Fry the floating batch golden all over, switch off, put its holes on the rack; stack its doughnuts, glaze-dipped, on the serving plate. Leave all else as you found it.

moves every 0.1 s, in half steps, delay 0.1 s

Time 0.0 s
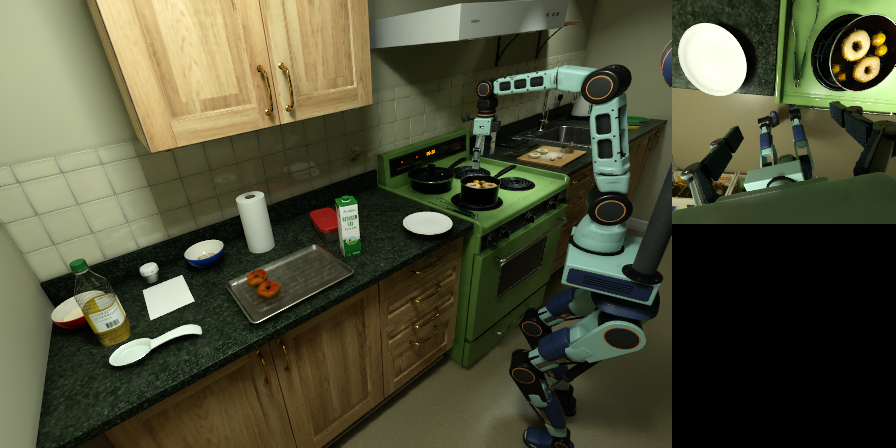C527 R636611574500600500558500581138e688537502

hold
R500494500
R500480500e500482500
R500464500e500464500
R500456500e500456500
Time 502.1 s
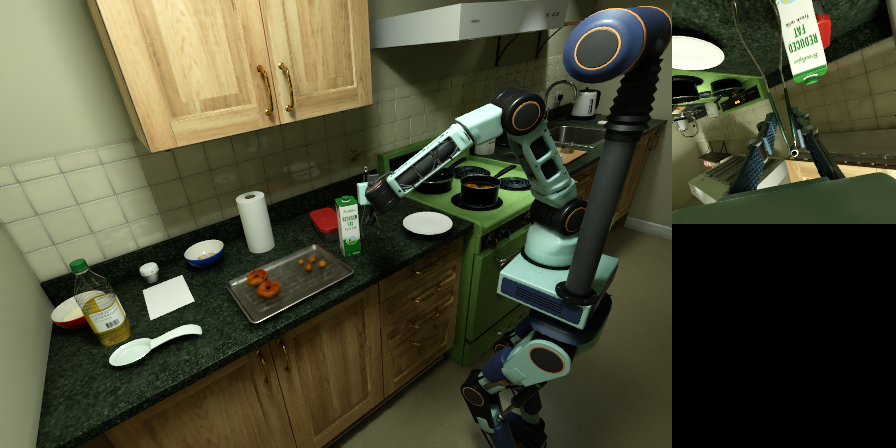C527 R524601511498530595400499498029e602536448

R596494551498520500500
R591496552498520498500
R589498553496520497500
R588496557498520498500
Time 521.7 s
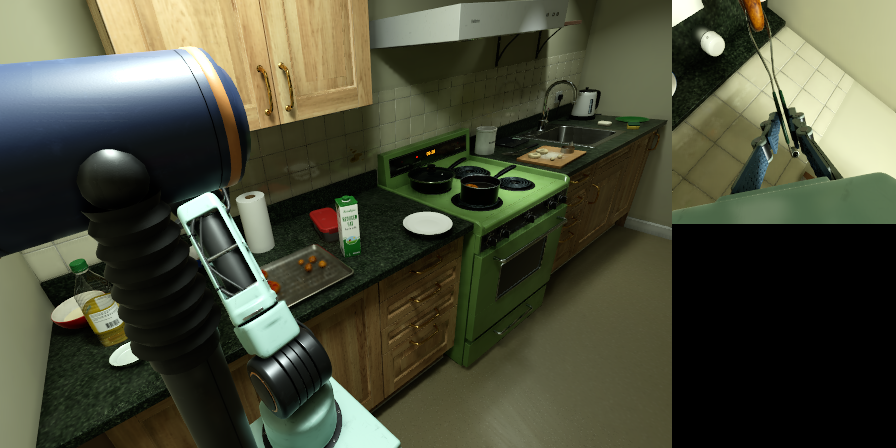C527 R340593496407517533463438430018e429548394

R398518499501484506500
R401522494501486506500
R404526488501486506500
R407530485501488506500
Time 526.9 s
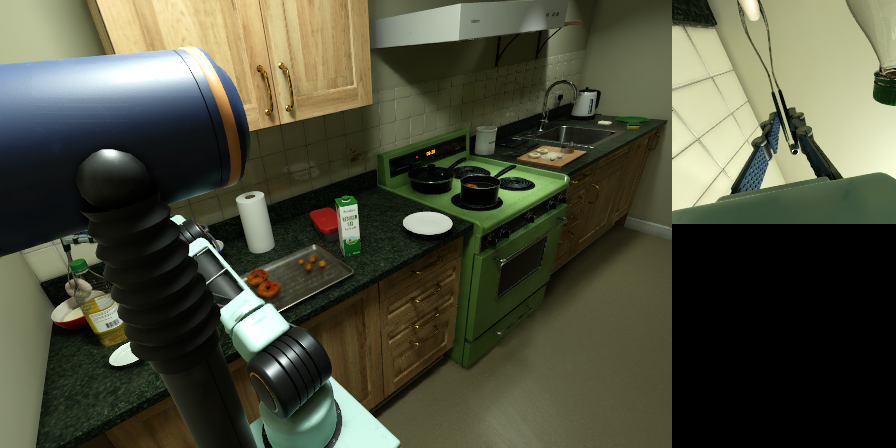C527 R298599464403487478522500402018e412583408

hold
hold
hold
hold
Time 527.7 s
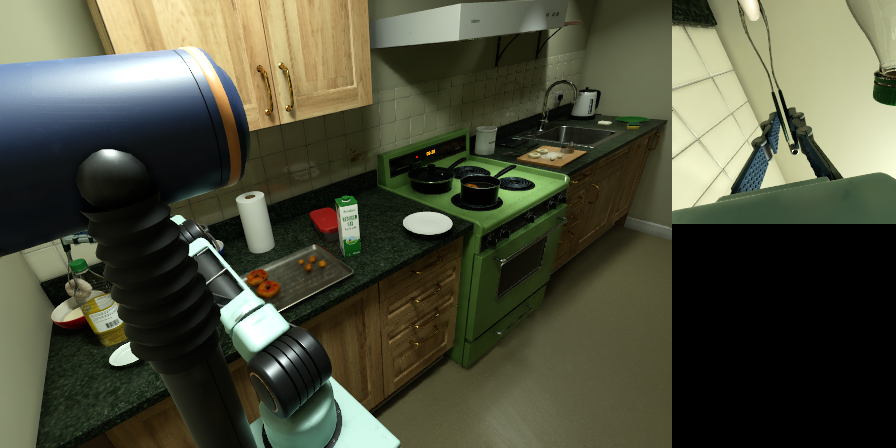C527 R298599464403489479522499402018e411582408

R467476491501502484500
R461476492502504482500
R467478493501506484500
R477484495500506488500
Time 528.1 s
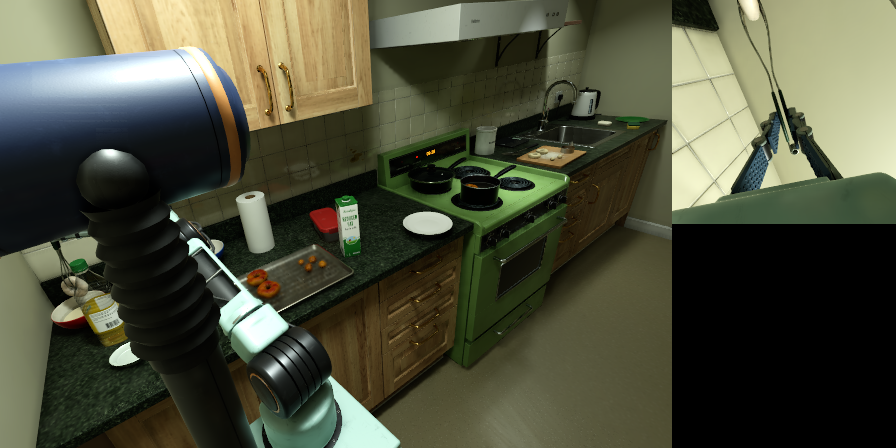C527 R290594462402501481519498402018e409581405

R488490500
hold
hold
hold
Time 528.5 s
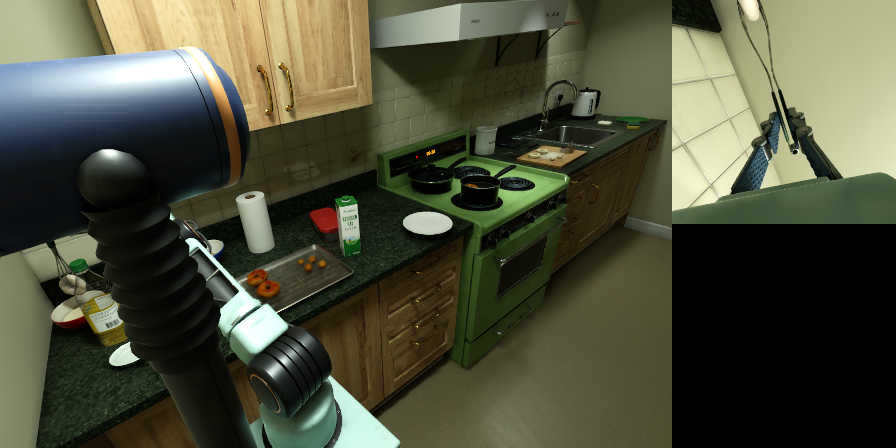C527 R289593462402504482518497402018e409580404

hold
hold
hold
hold
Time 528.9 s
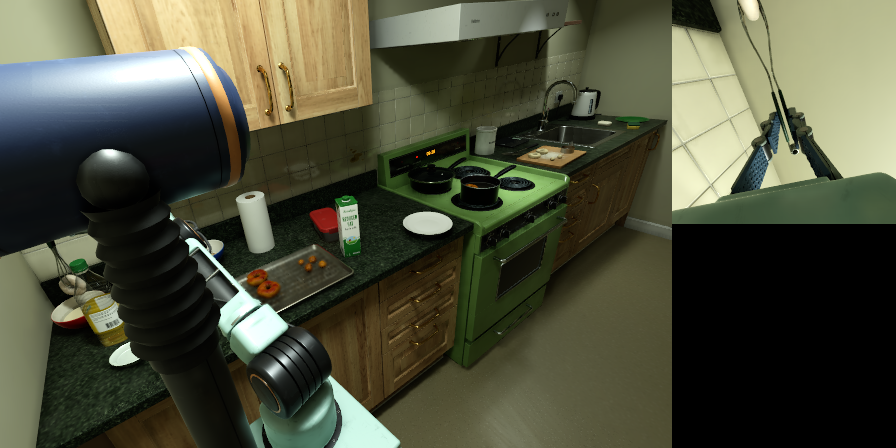C527 R289593462402504482518497402018e409580404

hold
hold
hold
hold
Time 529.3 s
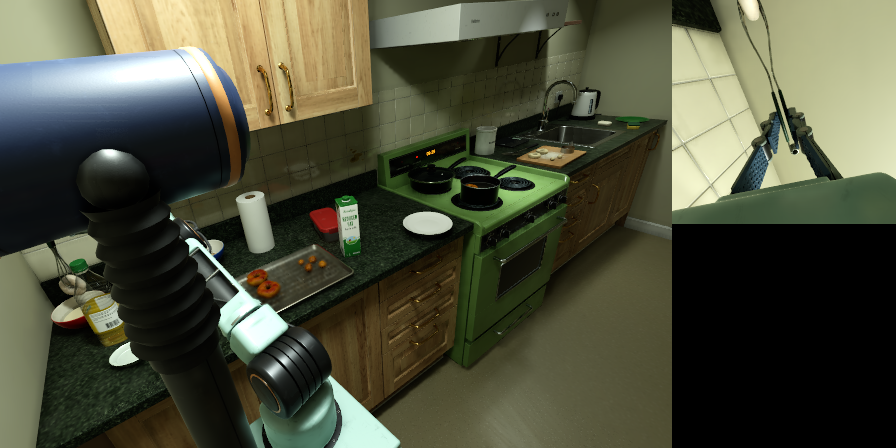C527 R289593462402504482518497402018e409580404

hold
hold
hold
hold
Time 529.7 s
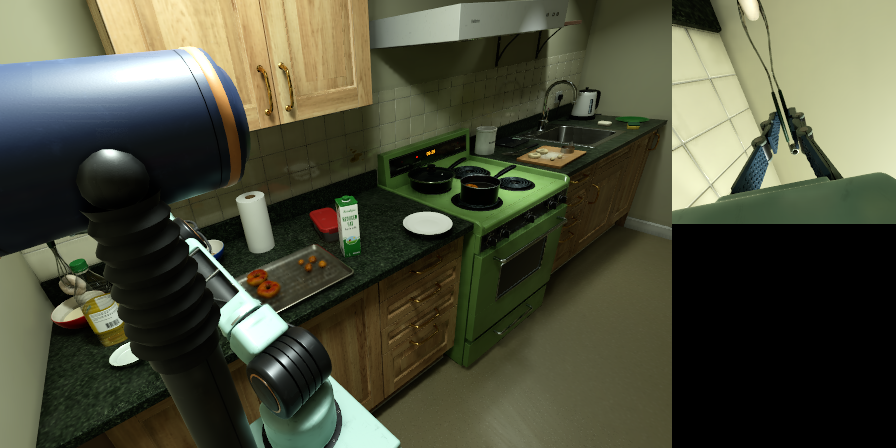C527 R289593462402504482518497402018e409580404

hold
hold
hold
hold
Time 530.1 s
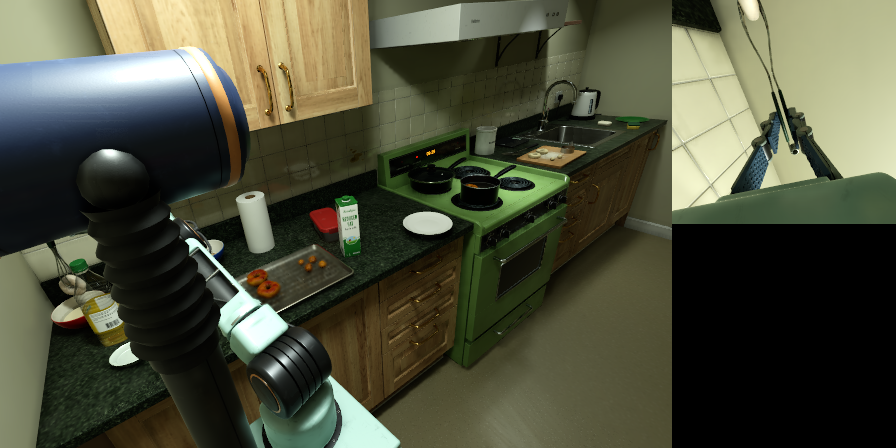C527 R289593462402504482518497402018e409580404

hold
hold
hold
hold
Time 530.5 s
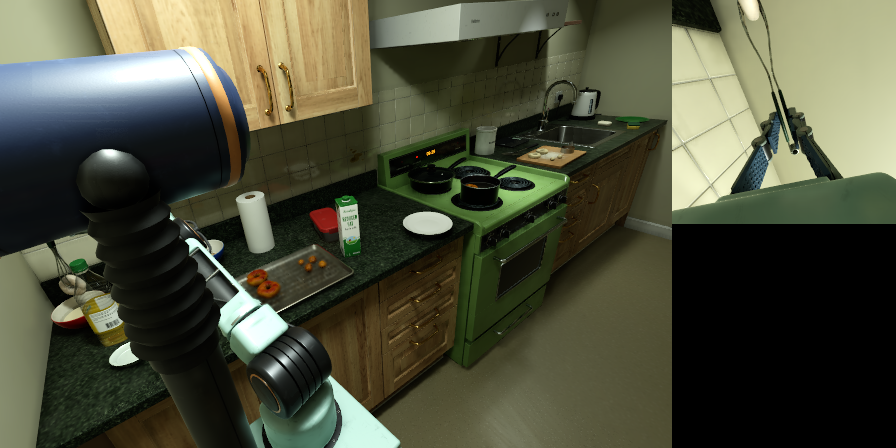C527 R289593462402504482518497402018e409580404

hold
hold
hold
hold
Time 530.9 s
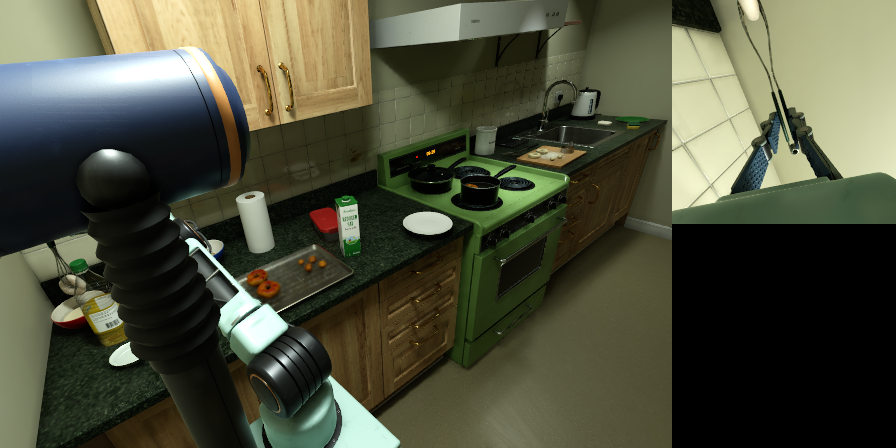C527 R289593462402504482518497402018e409580404

hold
hold
hold
hold
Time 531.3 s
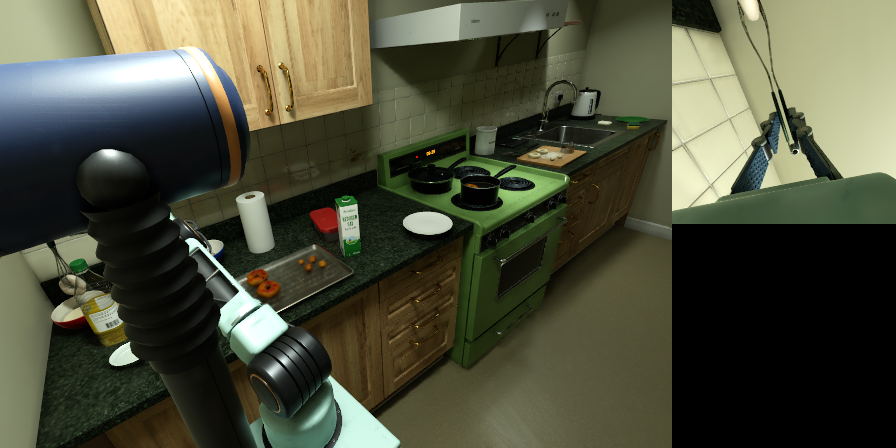C527 R289593462402504482518497402018e409580404

hold
hold
hold
R502500500
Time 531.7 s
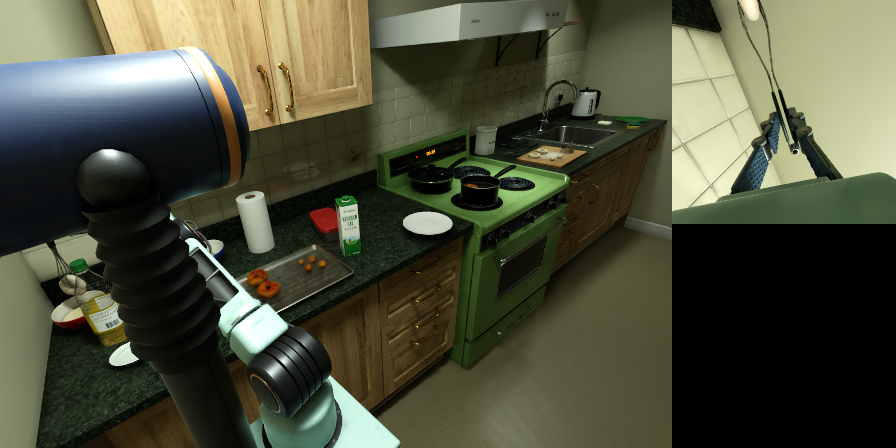C527 R289593462402504482518497402018e409580404

R516496503503500496500
R536492505506502493500
R556488504510502490500
R569488500515502489500
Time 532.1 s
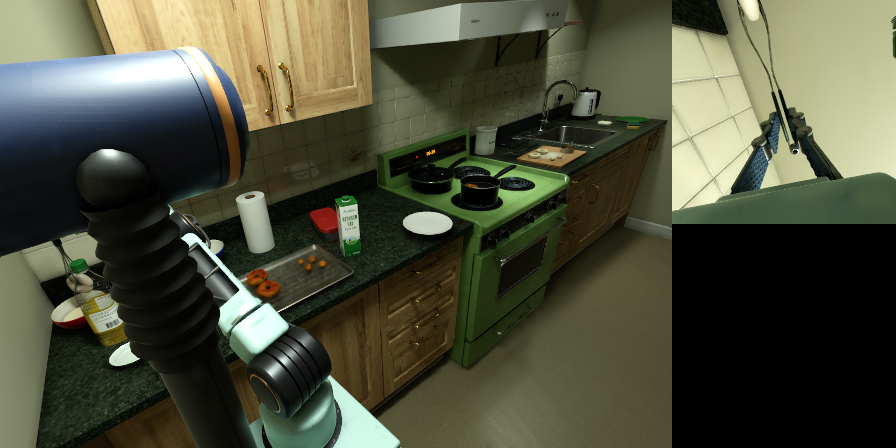C527 R296591463402509484516501401018e411572401

R576492497517504487500
R579492492517506485500
R578492490519510488500
R579496492519514490500
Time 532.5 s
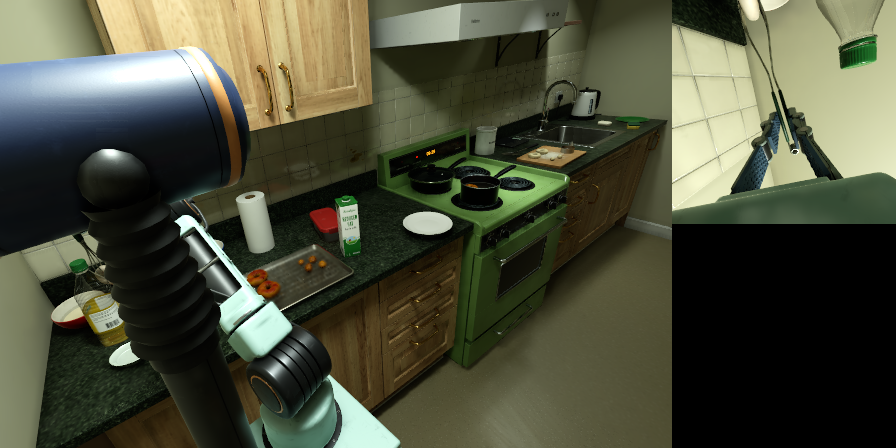C527 R312590462402519492511513401018e417555391

R581498492516518491500
R583496495516520491500
R582496499514522493500
R581496503513526495500
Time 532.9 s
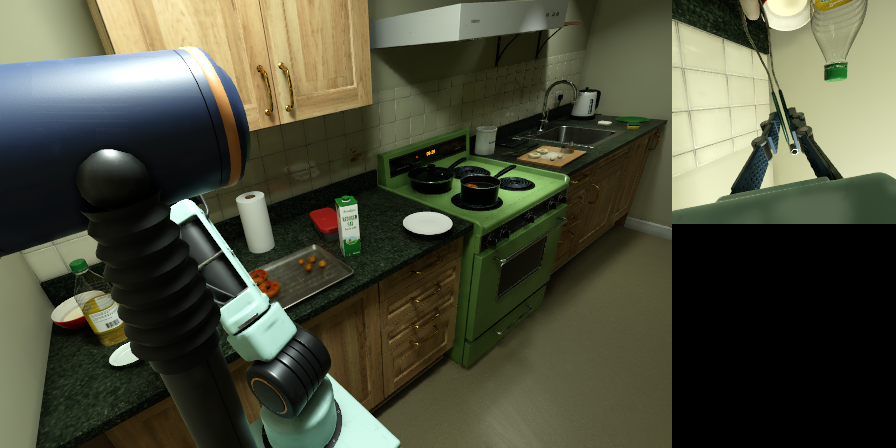C527 R330589461403524509497524403018e427540378

R581498505513526495500
R574498505511522494500
R556498508508516493500
R538500506506508493500
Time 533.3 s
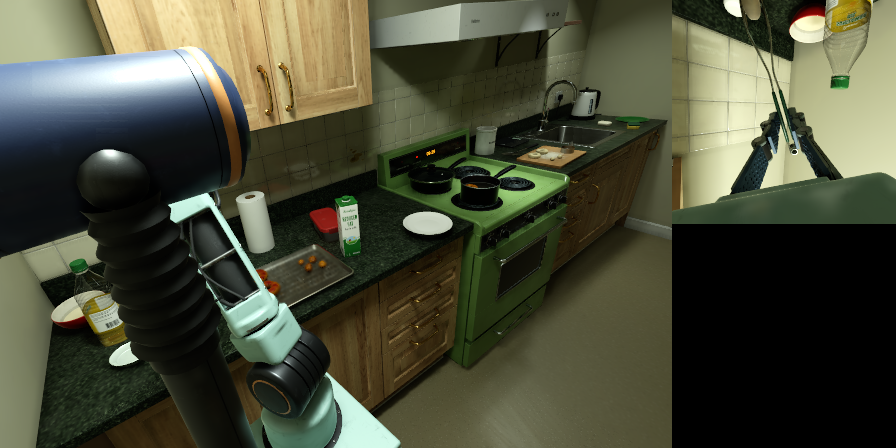C527 R346588463408526528481533407018e438532369

R518500504
R506500501
R500500500500502500500
R500500500
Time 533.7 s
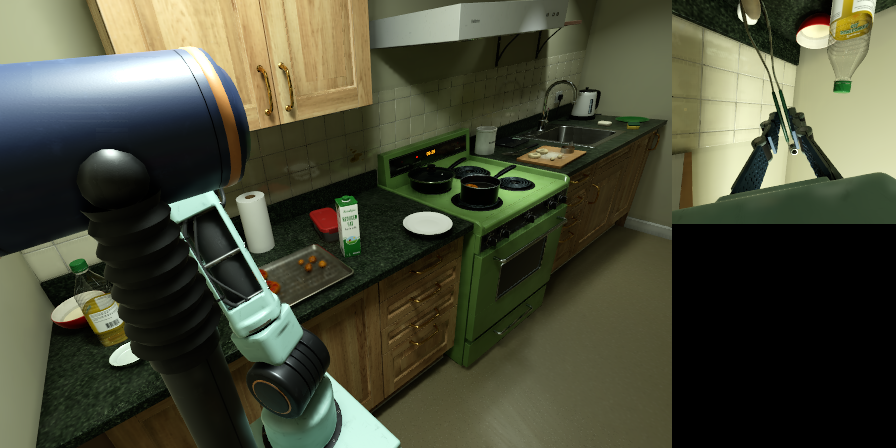C527 R349589463409528530481534408018e439531368

R500500500502500500500
hold
hold
hold
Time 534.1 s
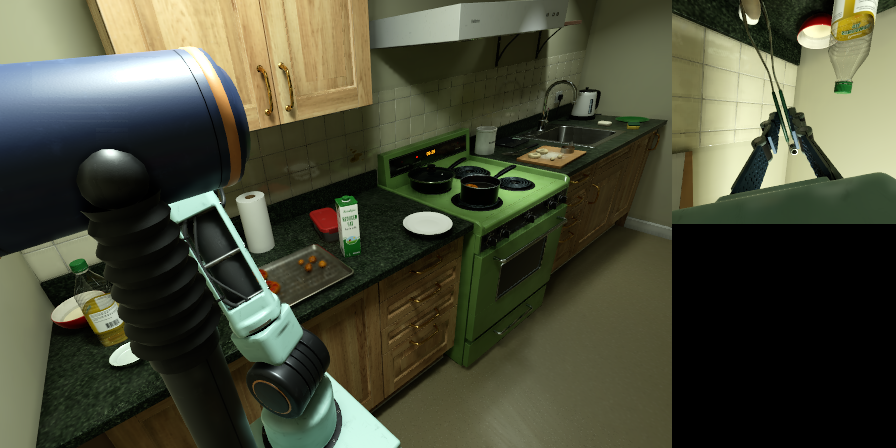C527 R349589463408527530481535408018e439531368

hold
hold
hold
hold
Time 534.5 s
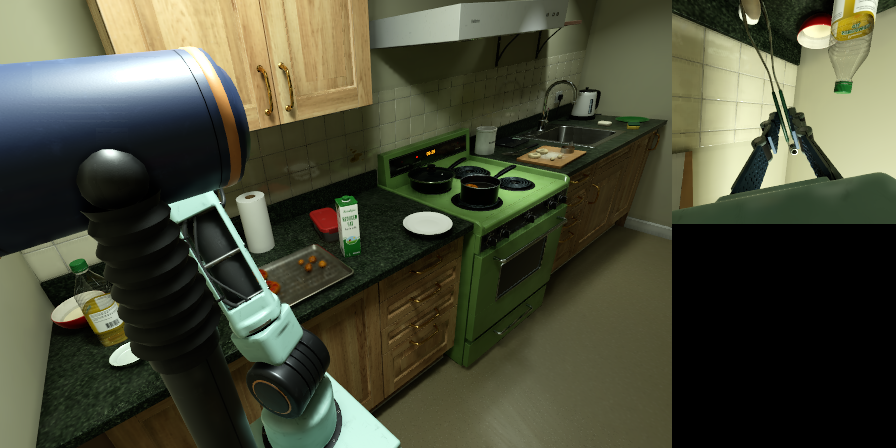C527 R349589463408527530481535408018e439531368

hold
hold
hold
hold
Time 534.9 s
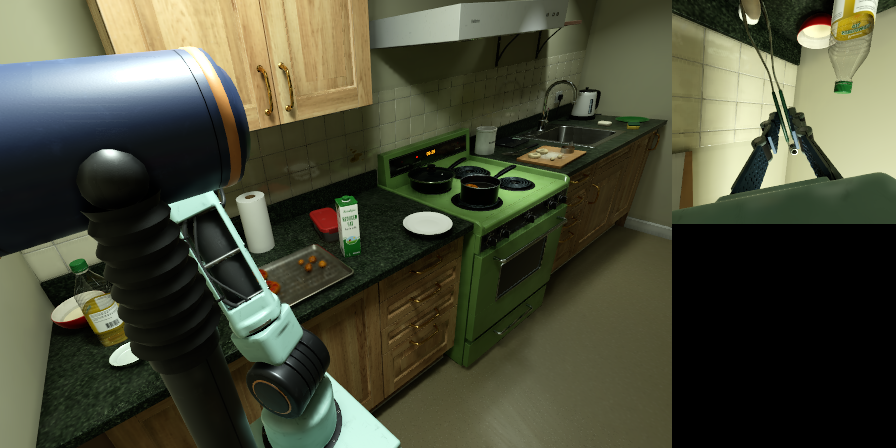C527 R349589463408527530481535408018e439531368

hold
hold
hold
hold
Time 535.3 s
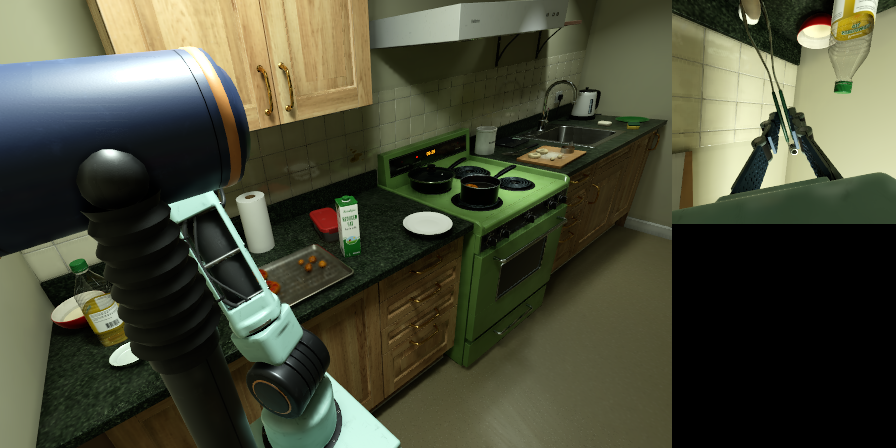C527 R349589463408527530481535408018e439531368

hold
hold
hold
hold
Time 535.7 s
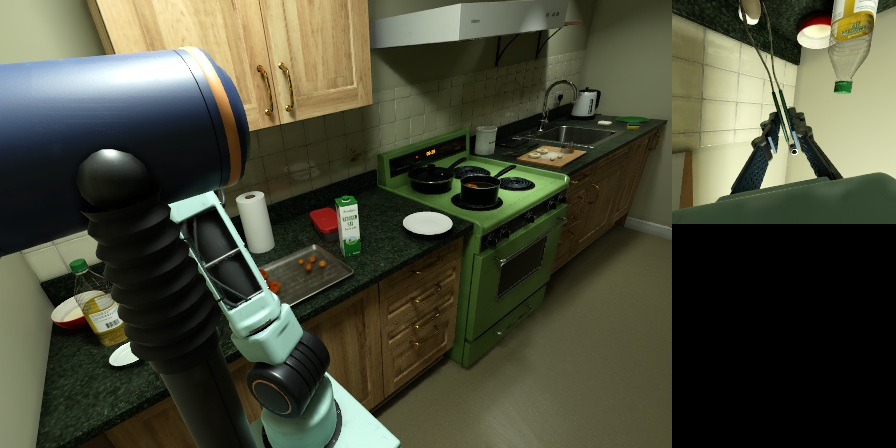C527 R349589463408527530481535408018e439531368

hold
hold
hold
hold
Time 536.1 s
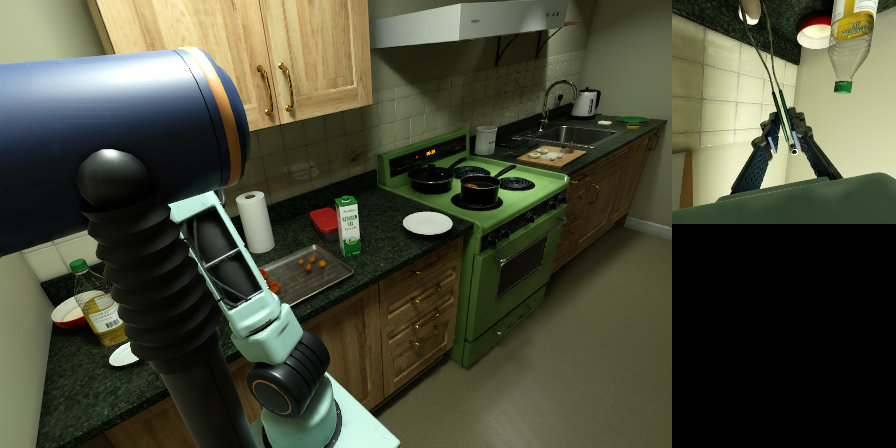C527 R349589463408527530481535408018e439531368

hold
hold
hold
hold
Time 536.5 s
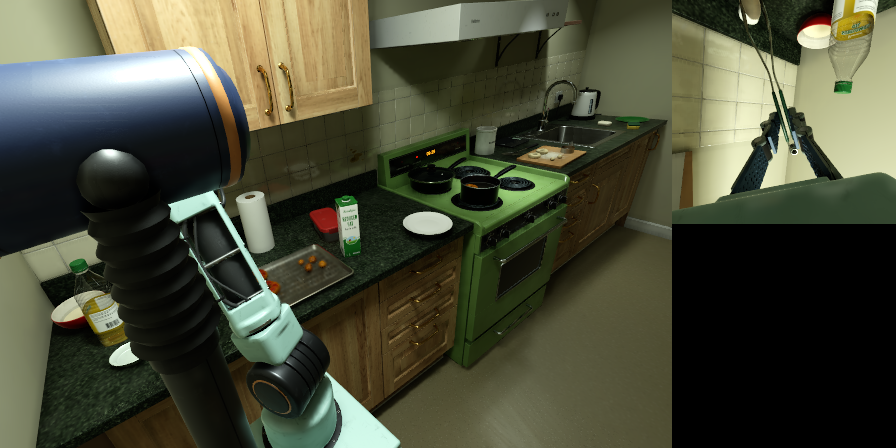C527 R349589463408527530481535408018e439531368

hold
hold
hold
hold
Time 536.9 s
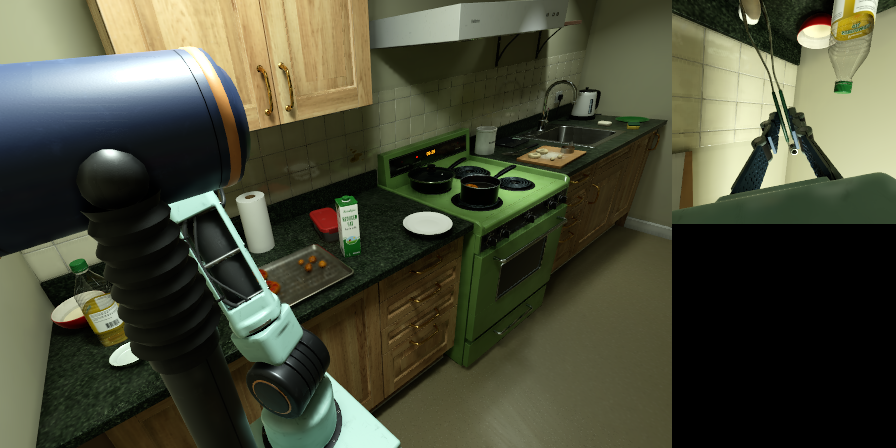C527 R349589463408527530481535408018e439531368

hold
hold
B500499500
B500497500
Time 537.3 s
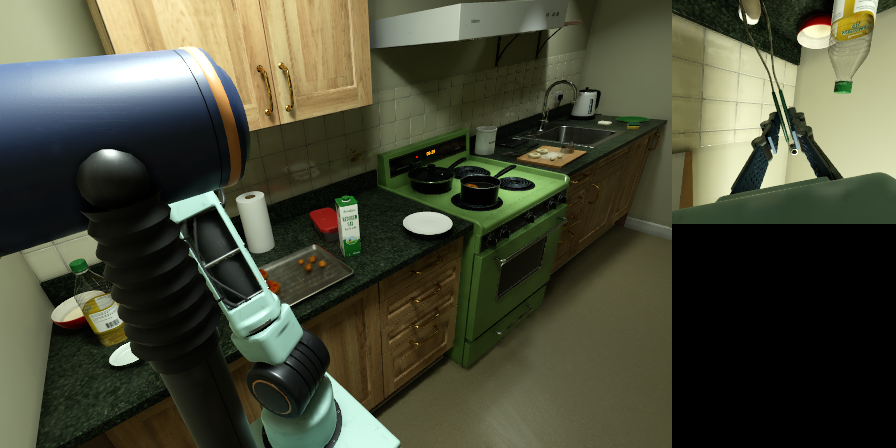C527 R349589463408527530481535408018e439531368

R500498500 B499495500
B499493500
B498491500
B498490500
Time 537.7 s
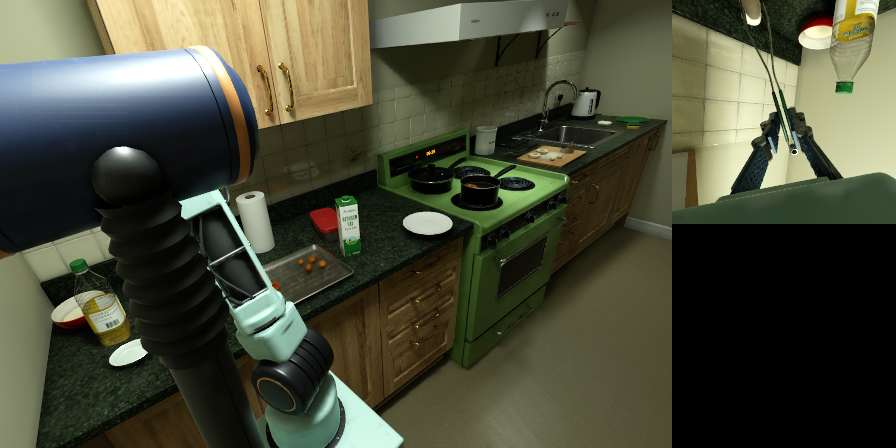C527 R351589465409527530481535408018e442531369

B498488500
B498486500
B498485500
B497484500
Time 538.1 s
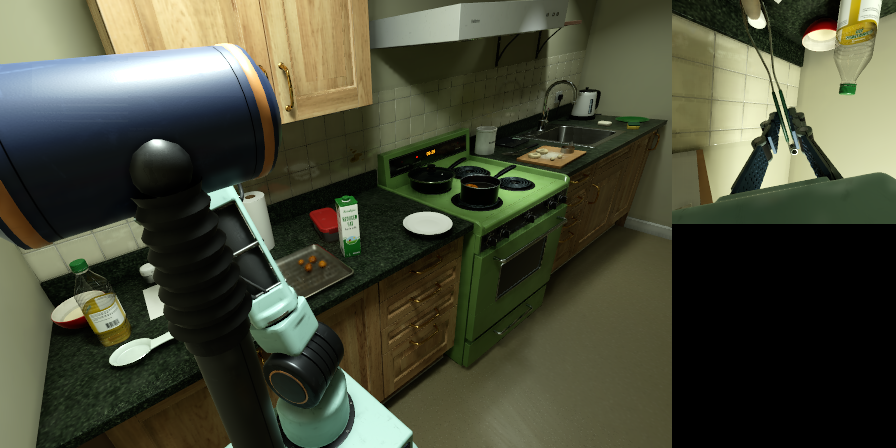C527 R356589468408527530481535408018e447531373

B497482500
B497480500
B497478500
B496477500
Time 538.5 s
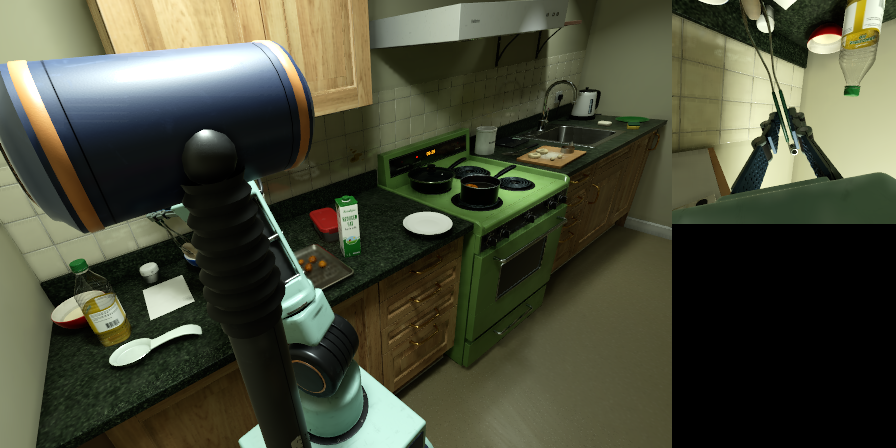C527 R363589473408527530481535408018e454531377

B496476500
B496475500
R500500500 B496473500
B495471500
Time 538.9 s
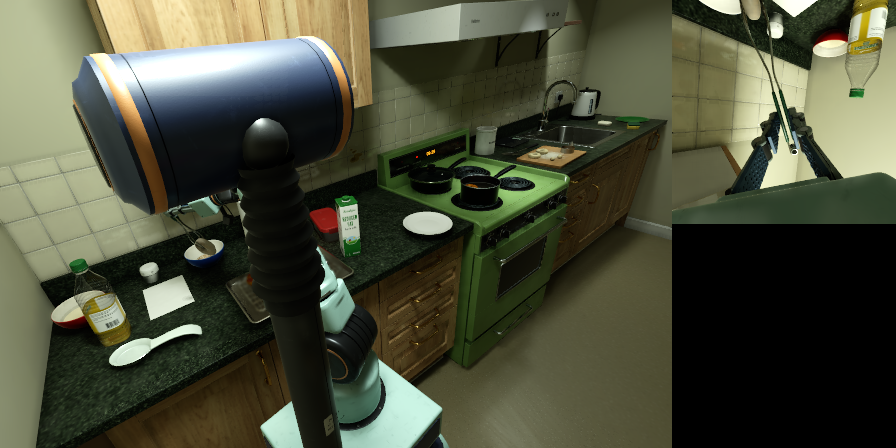C527 R373589478409527530481535408018e464531383

B495471500
B495470500
B495468501
B495467501
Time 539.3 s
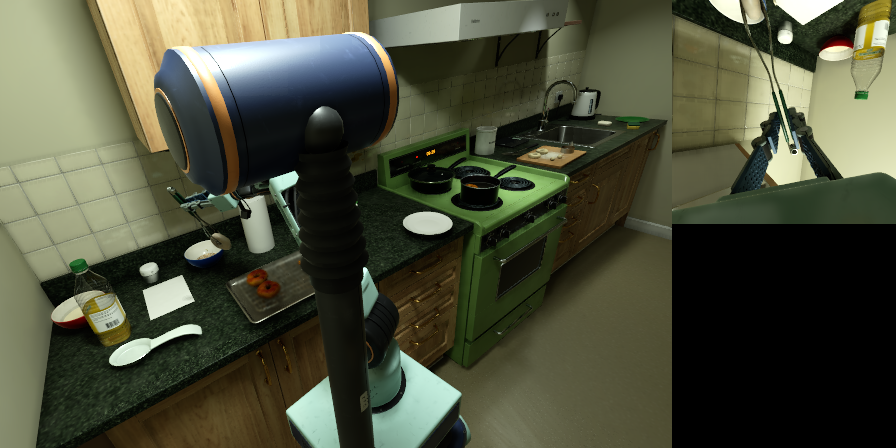C527 R385589485408527530481535408018e476531390

B495466500
B494465500
B494464500
B494464500
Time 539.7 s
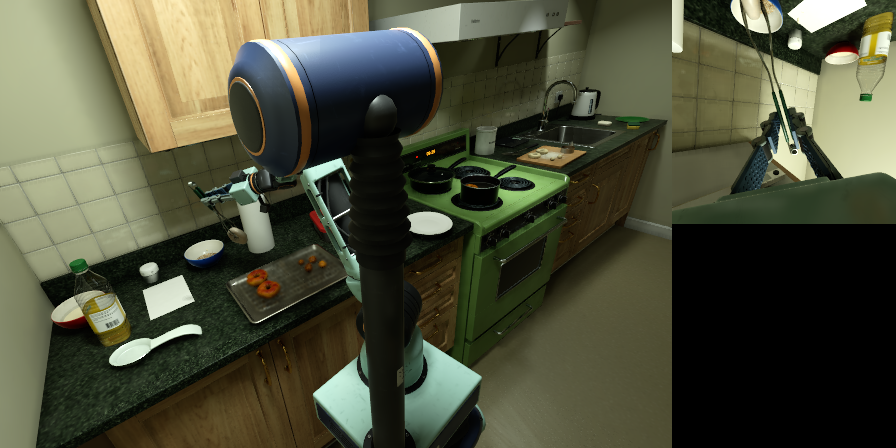C527 R398589494408527530481535408018e489531398

B494463500
B494462500
B494461500
B494461500
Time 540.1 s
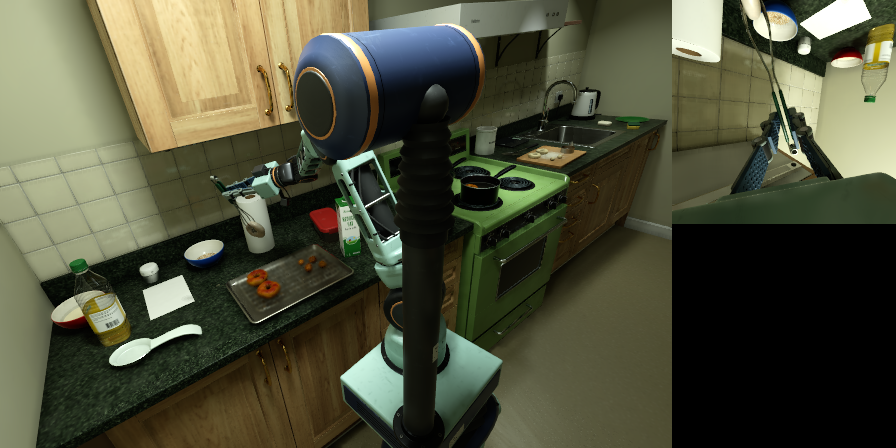C527 R412589502408527530481535408018e503531407

B493460500
B493460500
B493460500
B494460500
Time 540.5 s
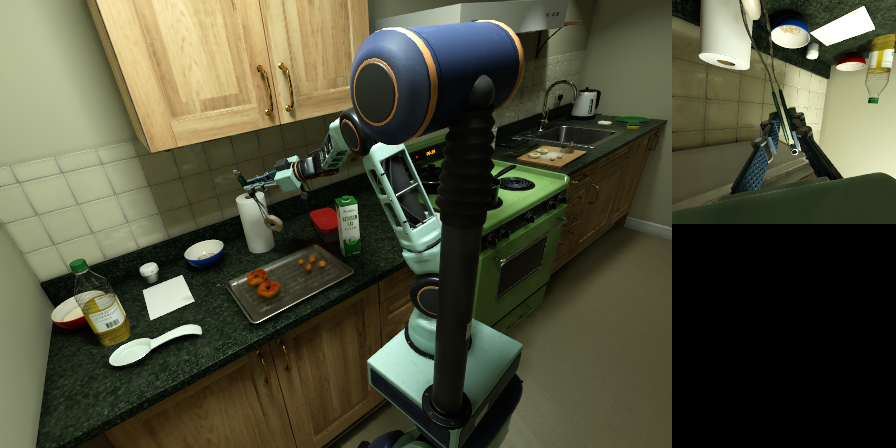C527 R427589512408527530481535408018e518531417

B494459500
B494459500
B493459500
B493460500
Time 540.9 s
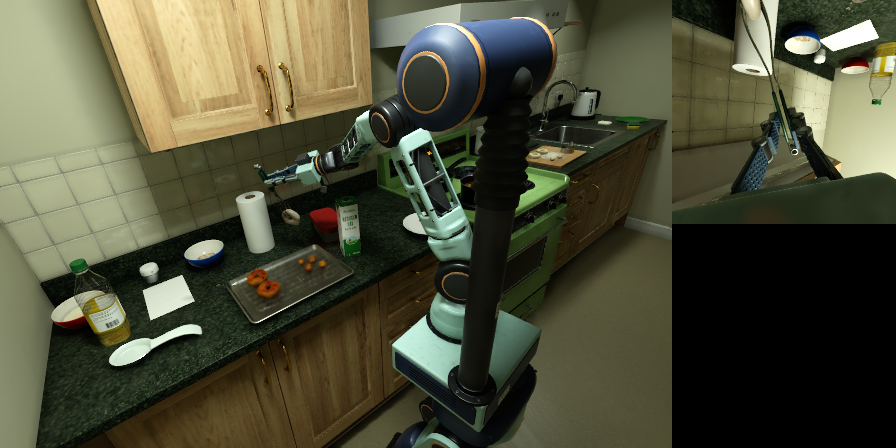C527 R443589521408527530481535408018e534531426

B493460500
B494460501
B494460501
B494460500
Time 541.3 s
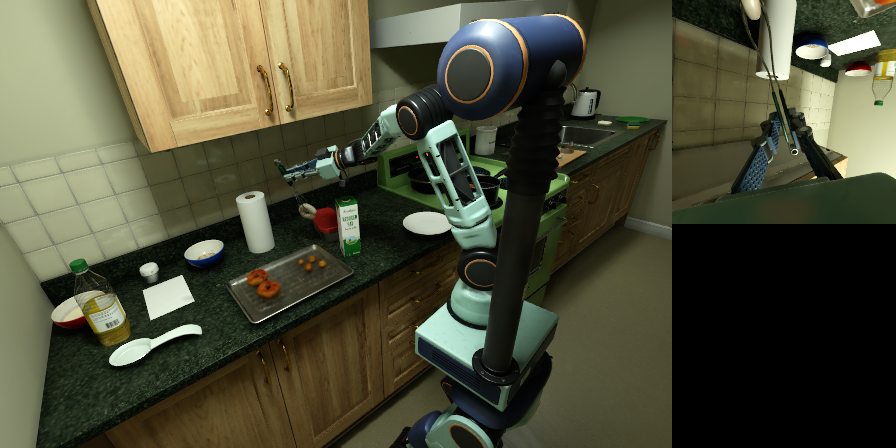C527 R458589531408527529481535408018e549531436

B493461500
B493461500
B494463500
B495463500
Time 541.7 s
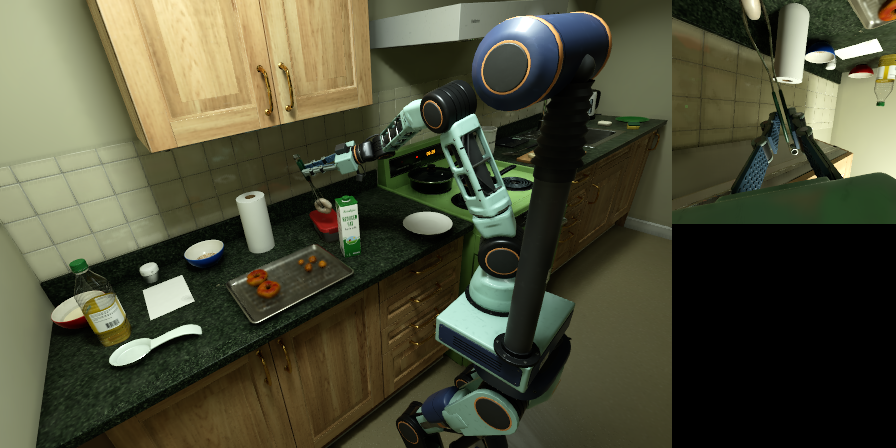C527 R473589539408527529481535408018e563531445

B494463500
B494464500
B494465500
B495467500
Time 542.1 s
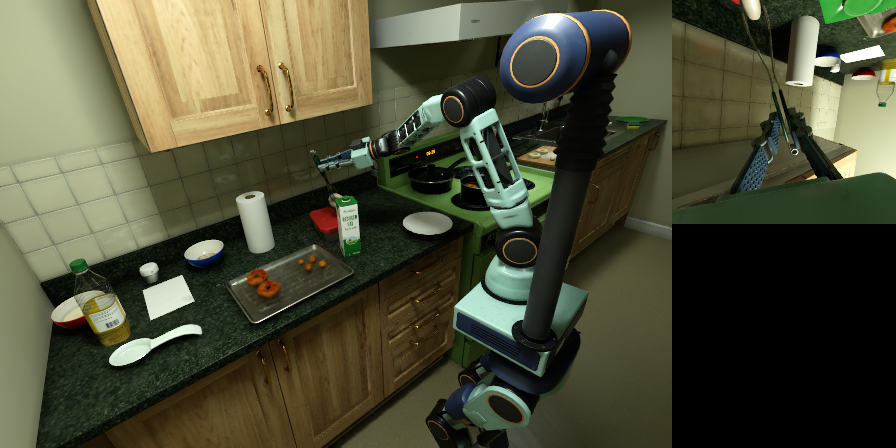C527 R486589548408527529481535408018e577531453

B495467500
B495468500
B495470500
B495471500
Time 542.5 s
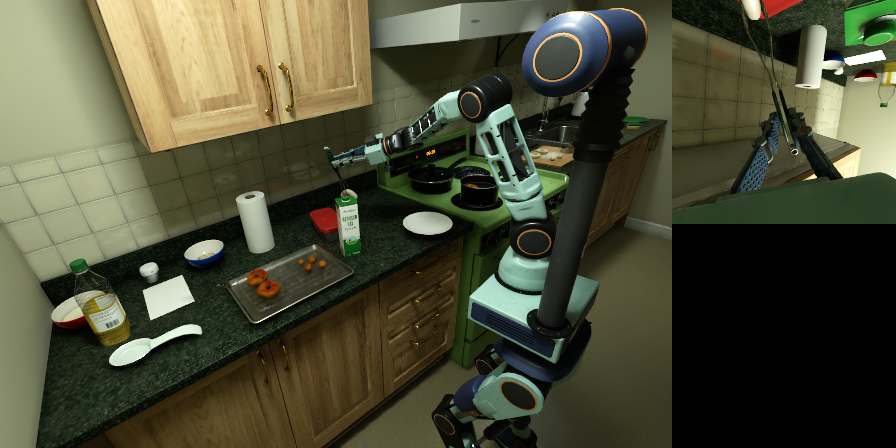C527 R498589556408527529481535408018e589531461

B495472500
B496473500
B496474500
B496476500
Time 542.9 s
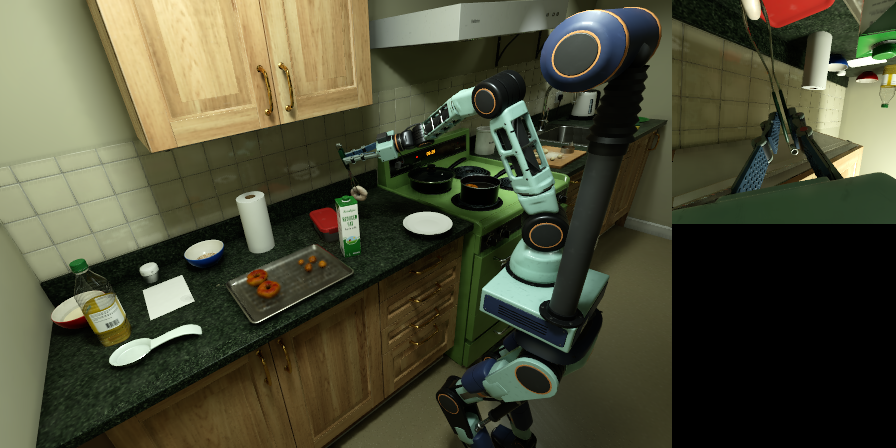C527 R508589562408527529481535408018e599531467

B496478500
B497479500
B497480500
B497482500
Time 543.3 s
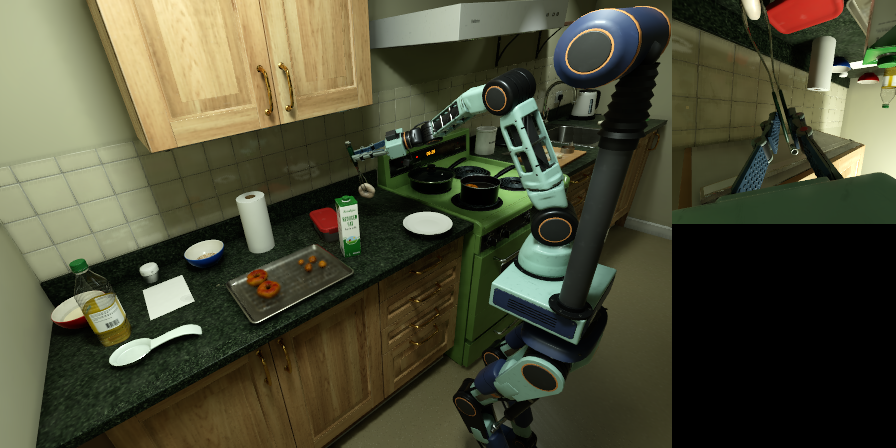C527 R517589567408527529481535408018e608531472

B497484501
B498485501
B498486500
B498488499
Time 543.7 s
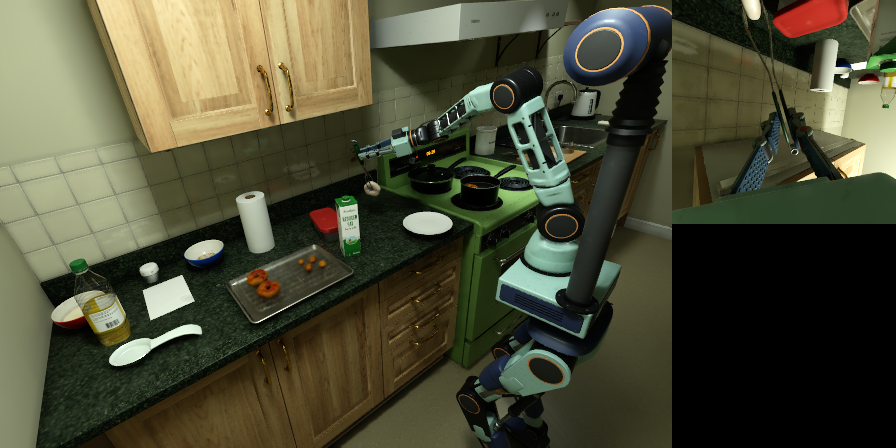C527 R522589571408527529481535408018e613531476

B498490500
B499492500
B499494500
B499496500
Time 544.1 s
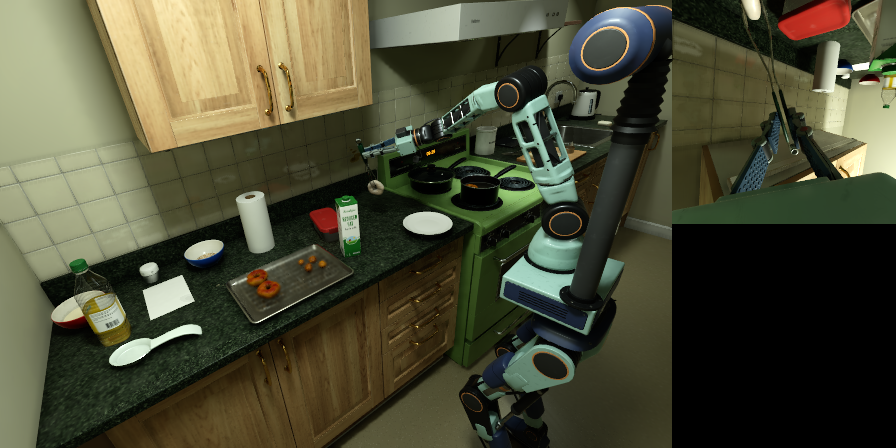C527 R526589573408527529481535408018e617531478

B499497500
hold
hold
hold
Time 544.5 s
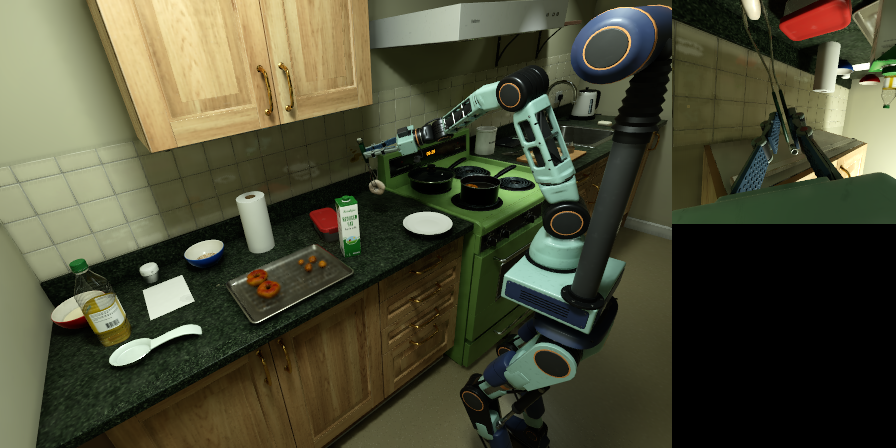C527 R526589573408527529481535408018e617531478

hold
R500500502
R497502505500504498500
R494504511502508498500
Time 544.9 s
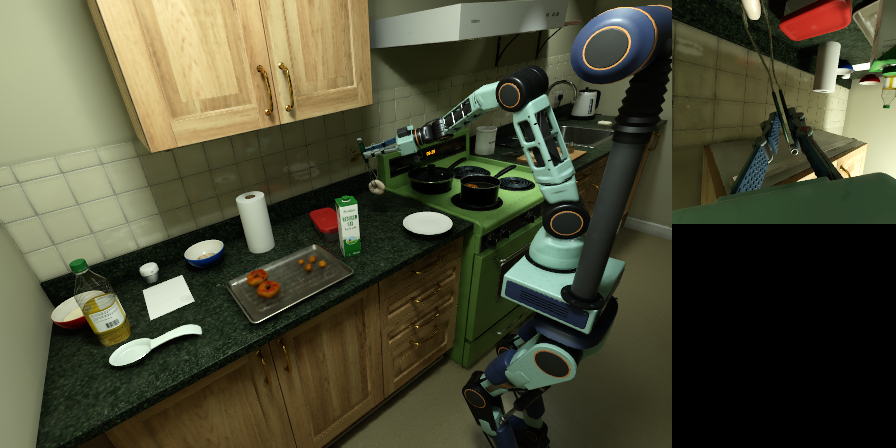C527 R526589574409528530480535409018e617531478

R491504514503512496500
R488506520503516495500
R487506524505520495500
R489506524505522495500
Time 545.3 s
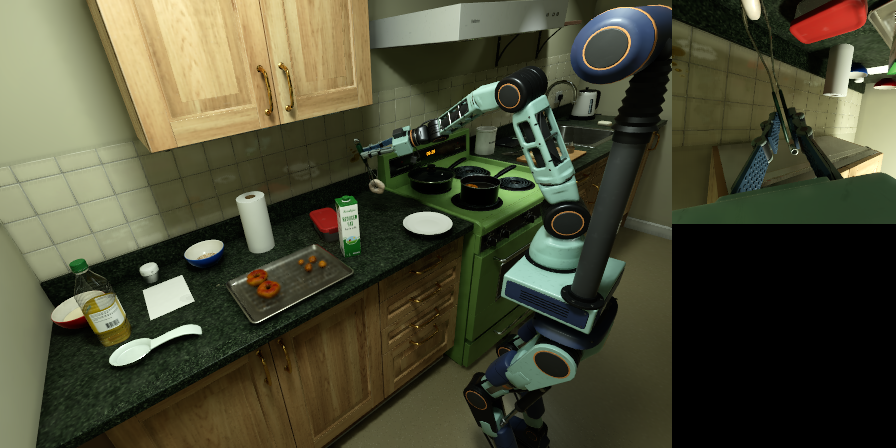C527 R523590578414529541471538412018e615531476

R490504527506526493500
R492502527506532491500
R496500522504534489500
R499496514502530490500e475504464
